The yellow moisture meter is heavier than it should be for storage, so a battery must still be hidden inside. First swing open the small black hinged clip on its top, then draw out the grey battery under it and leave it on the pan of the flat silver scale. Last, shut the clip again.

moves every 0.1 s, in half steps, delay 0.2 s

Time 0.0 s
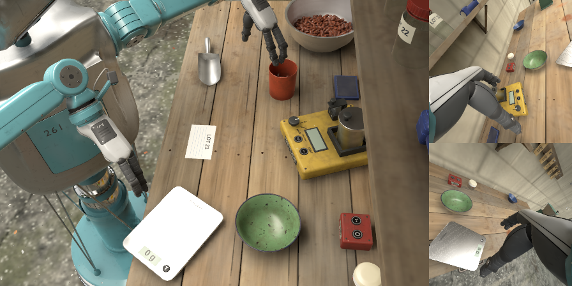C551 R437684380500600500561500421096t515488623i521606624m504606625e368639349 L511675459500600500439500579096t515512623i521394624m504394625e484674531

hold
Lm500502500
Li498500500m500519499
Li496500500m500544485
Li495500500m501555462
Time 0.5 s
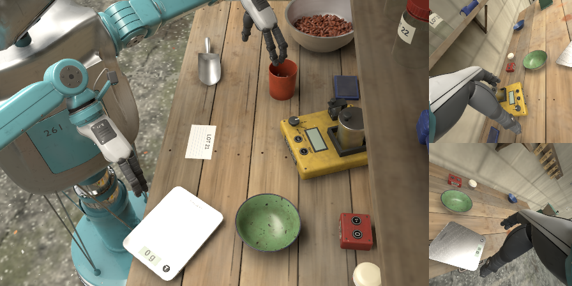C551 R437684380500600500561500421096t515488623i521606624m504606625e368639349 L511675459500600500439500579096t515512623i521394624m504400625e484674531

Lm502540457
Li498500500m502517469
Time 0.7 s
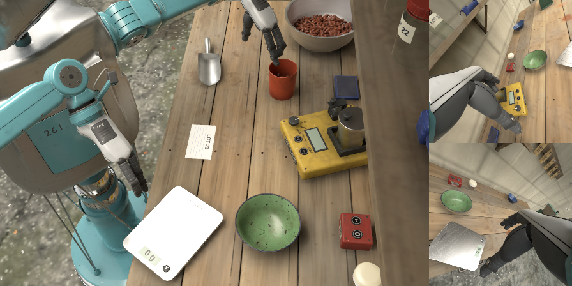C551 R437684380500600500561500421096t515488623i521606624m504606625e368639349 L511675459500600500439500579076t515512623i517395624m505448599e484674531

Lm501504487
Lm500501494
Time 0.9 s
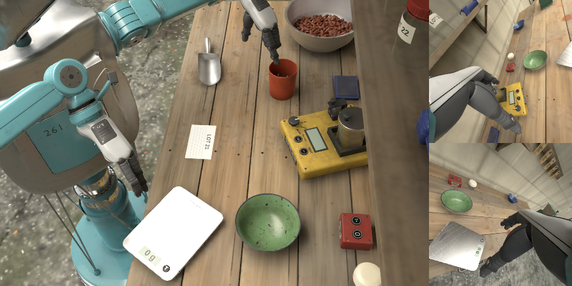C551 R437684380500600500561500421096t515488623i521606624m504606625e368639349 L511675459500600500439500579072t515512623i516395624m506456580e484674531

Li500501500m500500496
L507512501505502496500t500494501i500506501
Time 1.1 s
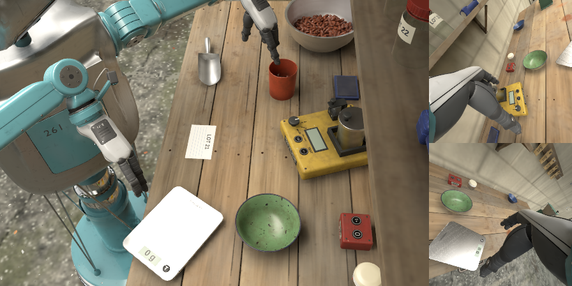C551 R437684380500600500561500421096t515488623i521606624m504606625e368639349 L511675459500600500439500579072t515512623i516395624m506456578e484674531

L519530503510506489500t500489501i500511501m500500498
L531548506514508483500t500488501i500514501
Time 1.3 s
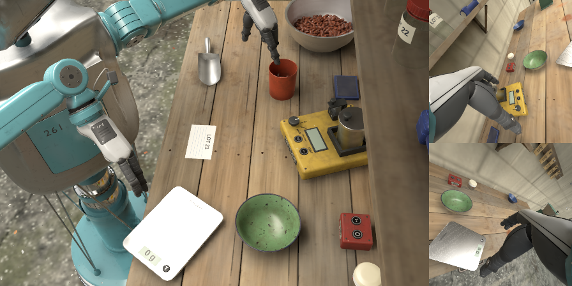C551 R437684380500600500561500421096t515488623i521606624m504606625e368639349 L512675459501600502440500580069t515511623i516397624m506456575e484674531

L540564506521512478500t500487500i500514500
L544572509523514474500t500488500i500511500
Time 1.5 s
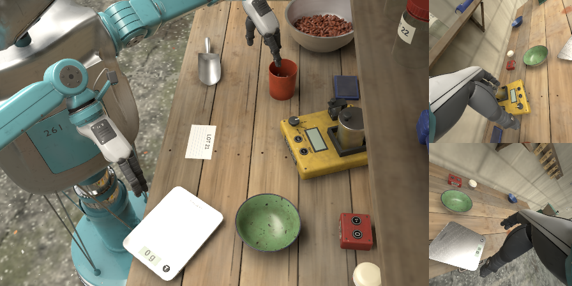C551 R437684380500600500561500421096t515488623i521606624m504606625e368639349 L515680460507600507442499581056t515502624i516406625m506456574e483676531

L545574508523514472500t500494500i500506500
L545574508523512472500t500494500
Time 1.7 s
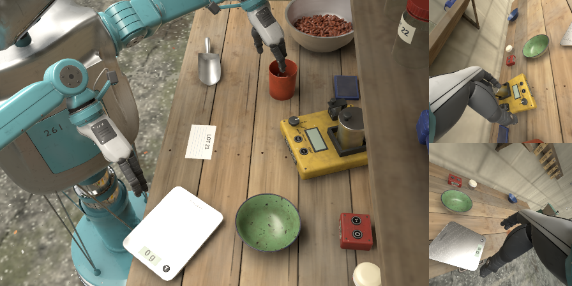C551 R437684380500600500561500421096t515488623i521606624m504606625e368639349 L520688461517597515446497584044t515494624i516415625m506456574e482678532

L545572508523512474500t500489500i500511500m500500499
L545574508523514474500t500498500i500501500m501500500e485506516
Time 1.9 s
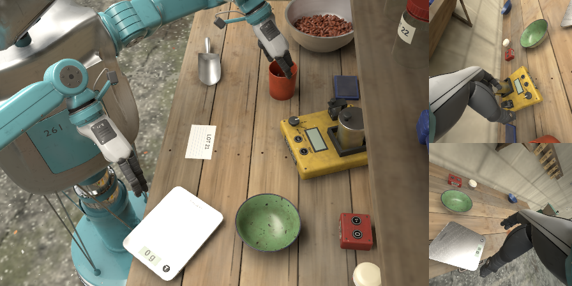C551 R437684380500600500561500421096t515488623i521606624m504606625e368639349 L526696462528593522450495586040t515492624i516417625m506456574e480680534

L545574508523514472500t500493500i500507500m500500499
L544574511523514472500t500503500i500495500m500500501
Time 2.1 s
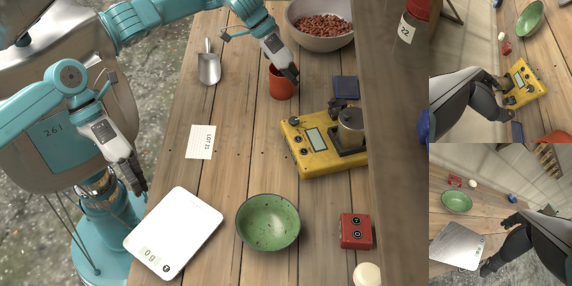C551 R437684380500600500561500421096t515488623i521606624m504606625e368639349 L531704463538588529453491588031t515486624i516423625m506456574e479681535

L546574510523512472500
L541566508520510476500
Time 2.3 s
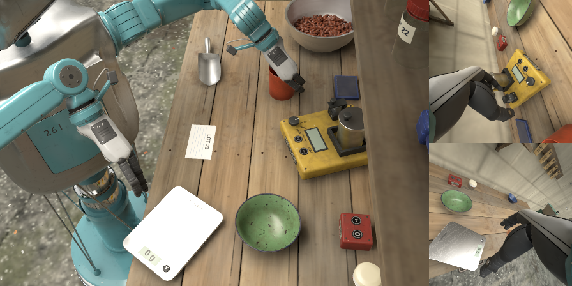C551 R437684380500600500561500421096t515488623i521606624m504606625e368639349 L538714465550579535458487590032t515486625i516421626m506456574e478681536

L531552506516510482500
L518532505508506490500
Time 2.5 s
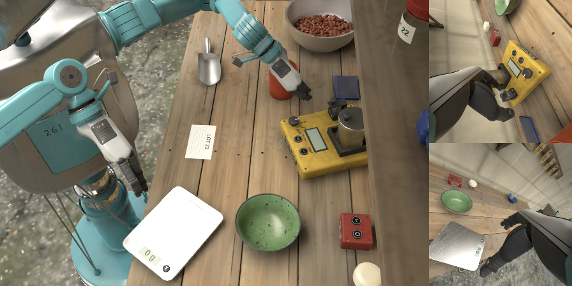C551 R437684380500600500561500421096t515488623i521606624m504606625e368639349 L542720466558572539460484590036t515488624i516418625m506456575e478681536

L507512501
hold
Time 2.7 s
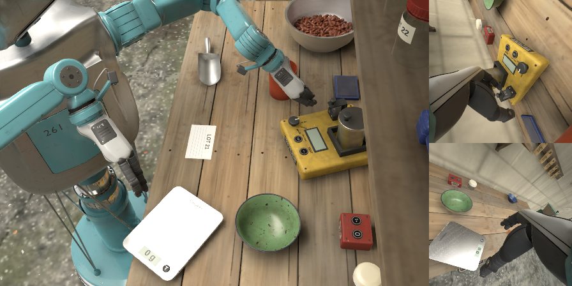C551 R437684380500600500561500421096t515488623i521606624m504606625e368639349 L544723467561569539461483591036t515488624i516418625m506456575e478681536

L500500500500500500500
hold
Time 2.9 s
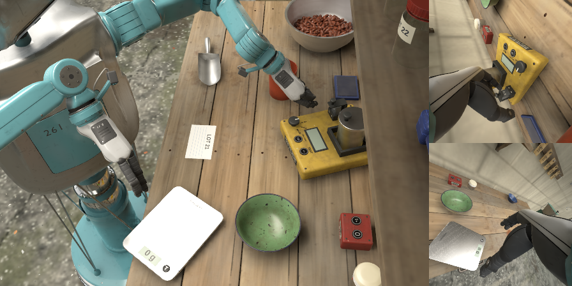C551 R437684380500600500561500421096t515488623i521606624m504606625e368639349 L544723466561569539461483591036t515488624i516418625m506456575e478681536

L515512504
L538530507
L548538509e512498488
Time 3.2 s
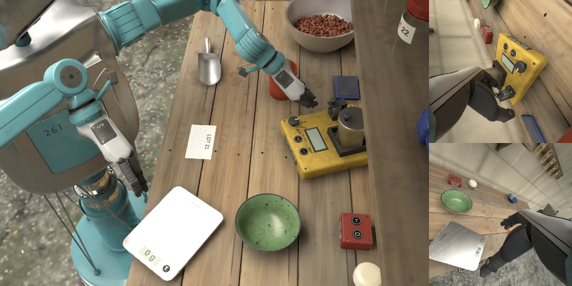C551 R437684380500600500561500421096t515488623i521606624m504606625e368639349 L545724467561569539461483590036t515488624i516418625m506456575e478681535

L544534509e510502489
L529516507e507498492
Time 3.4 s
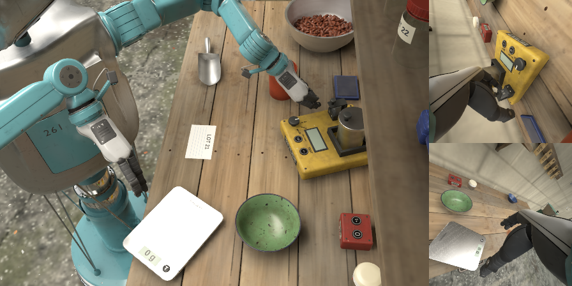C551 R437684380500600500561500421096t515488623i521606624m504606625e368639349 L549727468561569539461483590036t515488624i516418625m506456575e480680534

L514494502500502500500
L504478500
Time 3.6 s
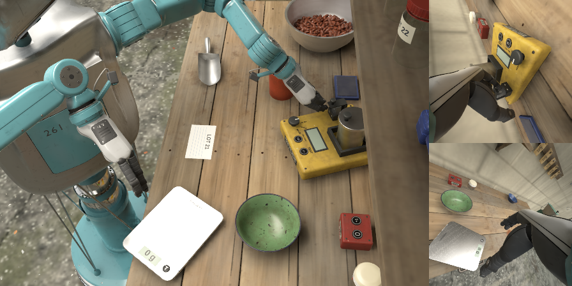C551 R437684380500600500561500421096t515488623i521606624m504606625e368639349 L553730469561569539461483590036t515488624i516418625m506456575e481680533

L503472501i499500500
L507468501
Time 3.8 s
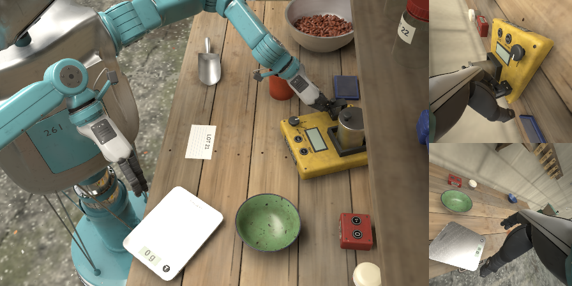C551 R437684380500600500561500421096t515488623i521606624m504606625e368639349 L554729469561569539462482591036t515488624i516418625m506456575e481680533

L512464503
L520466504
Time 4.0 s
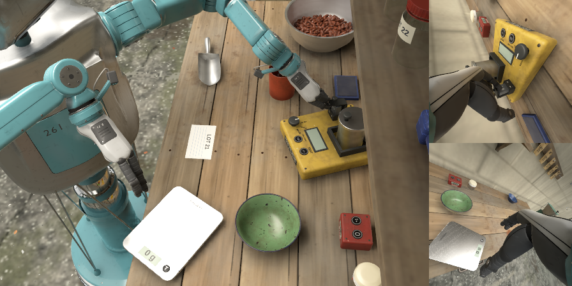C551 R437684380500600500561500421096t515488623i521606624m504606625e368639349 L555726469561569539462483591037t515489624i515418625m506456575e481680533

L527470506
L529476507
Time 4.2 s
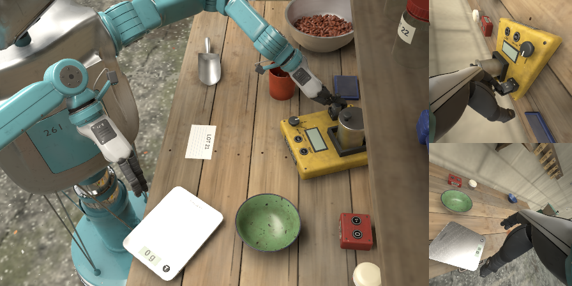C551 R437684380500600500561500421096t515488623i521606624m504606625e368639349 L557721469561569539462483591037t515489624i515418625m506456575e481680533

L529482507
L525490506
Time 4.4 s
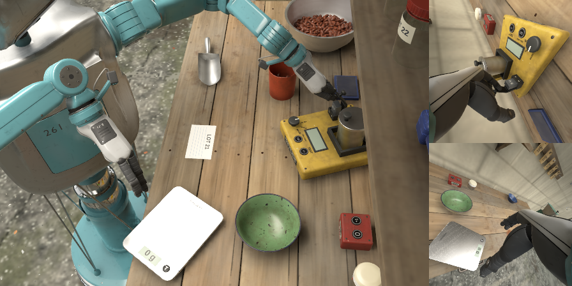C551 R437684380500600500561500421096t515488623i521606624m504606625e368639349 L560718470561569539462483591037t515489624i515418625m506456575e482679532

L520496504
L512498501
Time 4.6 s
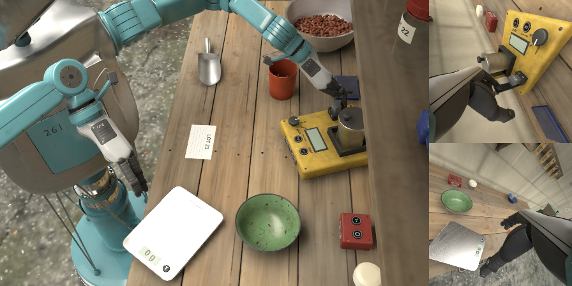C551 R437684380500600500561500421096t515488623i521606624m504606625e368639349 L563717471561569539462483591037t515489624i515418625m506456575e483678531

hold
hold
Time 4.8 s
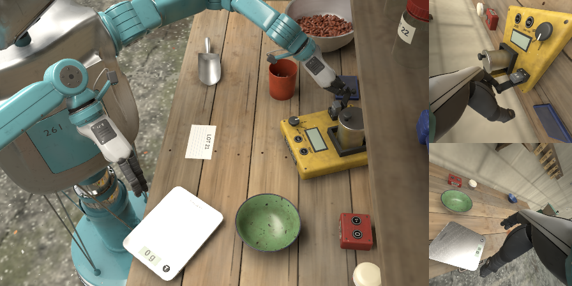C551 R437684380500600500561500421096t515488623i521606624m504606625e368639349 L565717471561569539462483591037t515489624i515418625m506456575e484677531

L499502498498500501500i500501500
L501512482491506504500t500494500i500506500
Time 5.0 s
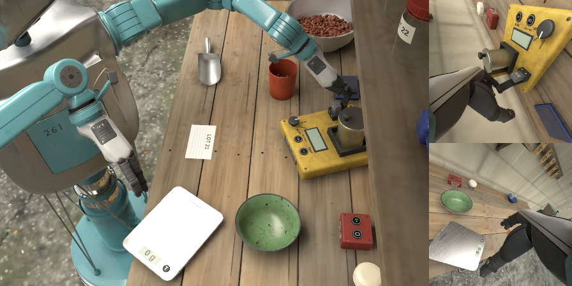C551 R437684380500600500561500421096t515488623i521606624m504606625e368639349 L565717471561569539462483591037t515489624i515418625m506456575e484677531

L502522466484510509500t500488500i500512500
L497532460482512513500i500512500
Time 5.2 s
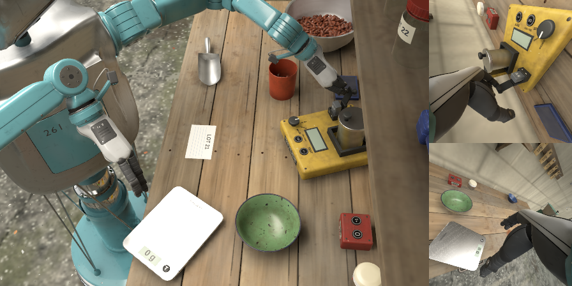C551 R437684380500600500561500421096t515488623i521606624m504606625e368639349 L565718469561571536464485592035t515488624i515420625m506456575e484677530

L491540465480514514500t500490500i501513500
L491546480480516514500t500490500i501512500
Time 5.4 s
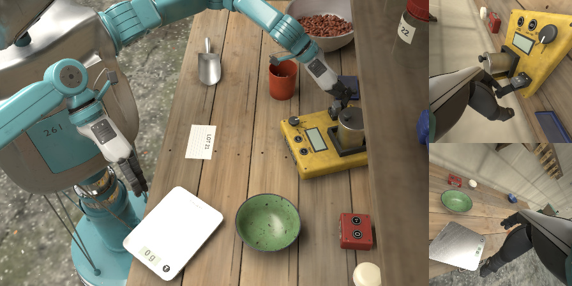C551 R437684380500600500561500421096t515488623i521606624m504606625e368639349 L565720466560574530467488594025t515481625i515426626m506456575e485675529

L497542493481514511500t500490500i500506500
L500530500487508506500t500500499
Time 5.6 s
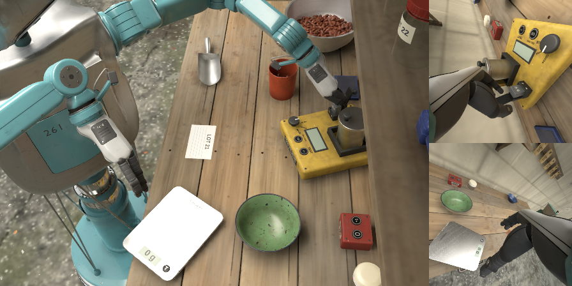C551 R437684380500600500561500421096t515488623i521606624m504606625e368639349 L563727462556580519474495596013t515474625i516435626m506456575e485676529

L499524503495502504500t502495498i501508497m500500499
Lt502493498i502511497m500500497
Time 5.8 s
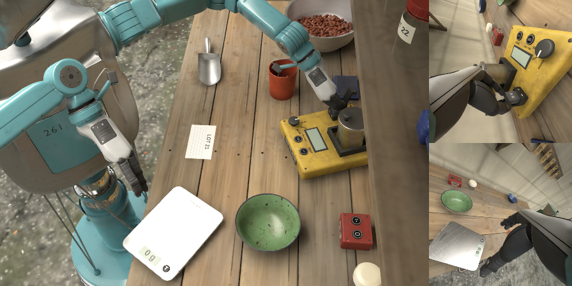C551 R437684380500600500561500421096t515488623i521606624m504606625e368639349 L563730461555582513477500597012t514473625i515435626m506456575e485676530

Lt502490498i502511497
Lt502489498m500500497
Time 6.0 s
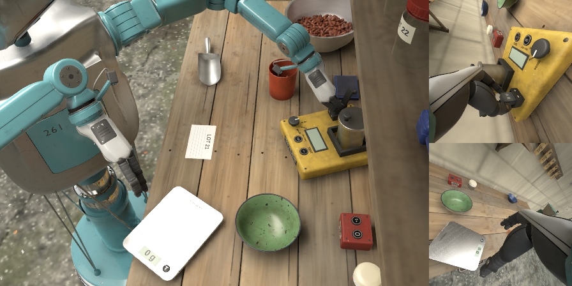C551 R437684380500600500561500421096t515488623i521606624m504606625e368639349 L563731461554583512477500597012t515474624i515437625m506456574e485676529

Lt501488497i501512497m500500497
L501504502t502487497m500500497
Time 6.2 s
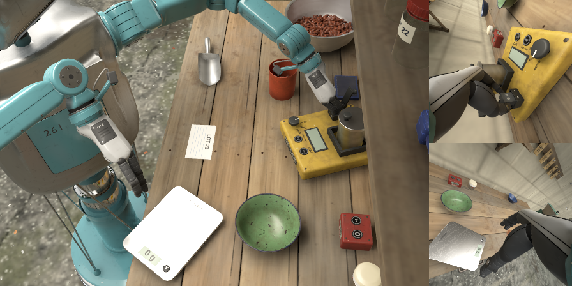C551 R437684380500600500561500421096t515488623i521606624m504606625e368639349 L563731461554583512477500597012t515473624i516437625m506456572e485676529

Lt502486497i502514496m500500497
L501500502t502485496i502515495m500500497
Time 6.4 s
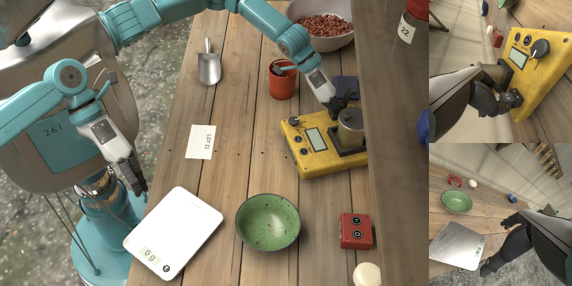C551 R437684380500600500561500421096t515488623i521606624m504606625e368639349 L563731461554583512477500597011t515473624i515437626m506456570e485676529

L501494502i503516495m500500497
L501484502t502483495i503517494m500500497
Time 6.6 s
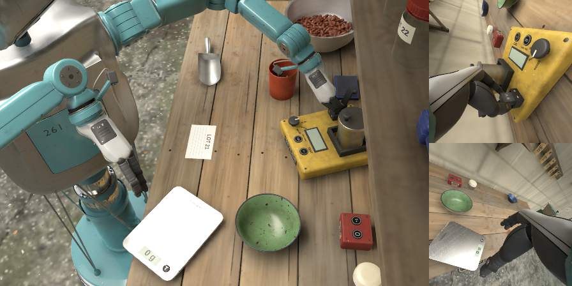C551 R437684380500600500561500421096t515488623i521606624m504606625e368639349 L563731461554583512477500597011t515473624i515437626m506456568e485676529

L498474501t502489497i502511496m500500497
L498466501t501491498i501510497
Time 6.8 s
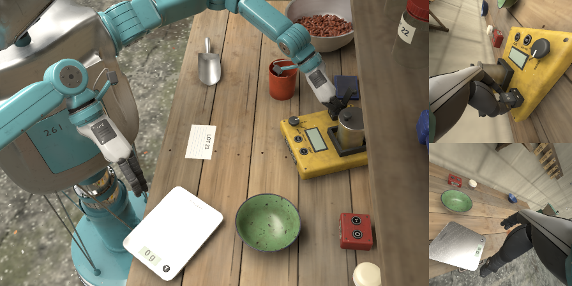C551 R437684380500600500561500421096t515488623i521606624m504606625e368639349 L563730461554583513477500597011t515473624i516437626m507456566e485677530

L500464500m500499498
L502476499
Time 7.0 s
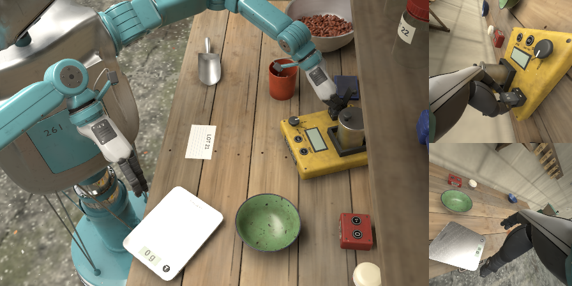C551 R437684380500600500561500421096t515488623i521606624m504606625e368639349 L563726461554583513477500597012t516473624i515437625m507456564e484677530

Lt501488497i502512496
Lt500486497i502514496
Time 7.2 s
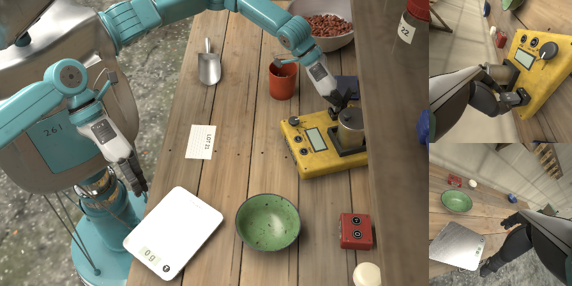C551 R437684380500600500561500421096t515488623i521606624m504606625e368639349 L563723461554583513477500597012t516473624i515437626m507455564e484677530

Lt501484496i503516495
L496498500t501481495i503518494
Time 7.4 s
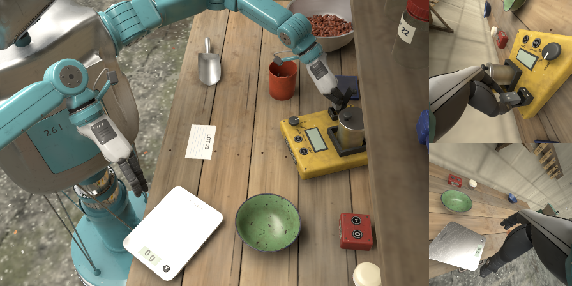C551 R437684380500600500561500421096t515488623i521606624m504606625e368639349 L563723461554583513477500597012t516473624i515437625m507455563e484677530

L476494495500506500500t501480494i503520493e490506511
L452486491500514500500
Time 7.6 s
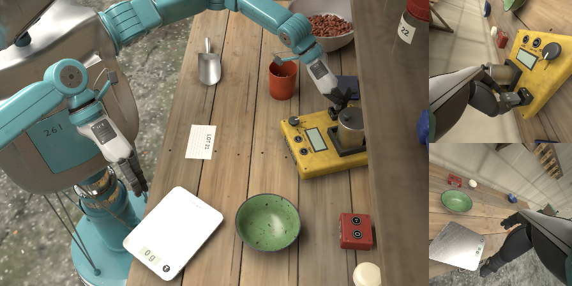C551 R437684380500600500561500421096t515488623i521606624m504606625e368639349 L563723461554583513477500597012t515473624i516437626m507455563e484677530

L426480483500522500500t502480494
L407478474500528500500t501486496i502514495m500500499
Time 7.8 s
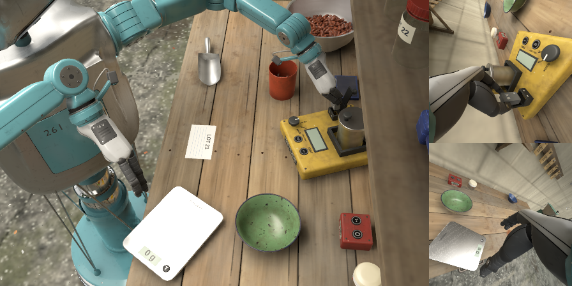C551 R437684380500600500561500421096t515488623i521606624m504606625e368639349 L558722460555583510482500598011t515473624i515438625m507455563e482679532

L402482463500530500500t502484496i503516495
L403488454500532500500t502482495i503518494e482510515
